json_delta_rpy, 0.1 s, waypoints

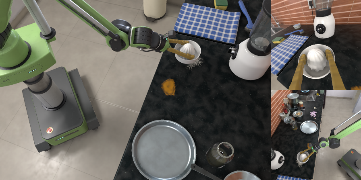R 489 803 928, 21 82 -54, 97 -25 0, 71. Camera 1018 340 1768, -46 16 -87, 41 91 -6

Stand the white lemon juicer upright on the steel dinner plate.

{"arm": {"position": {"x": -0.4, "y": 0.0, "z": 0.0}, "rotation": {"roll": -0.1, "pitch": 0.0, "yaw": 0.0}, "grip": 0.57}}
